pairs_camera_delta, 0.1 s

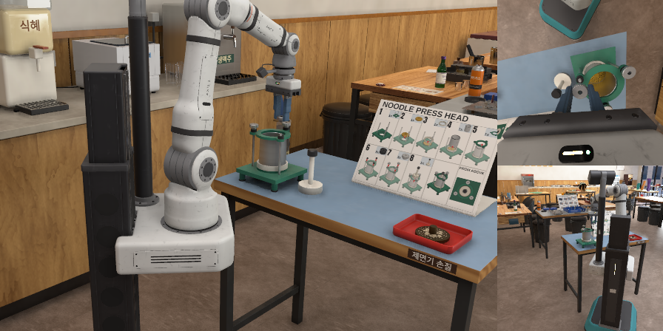R 104 -155 1783, -3 95 31, -66 -26 70, 29. Base. Camera 656, 3 -95 -32

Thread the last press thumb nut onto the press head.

position x=-1 y=+13 z=+4 grip=-29 | base forward=+0 left=+0 turn_left=+0.0
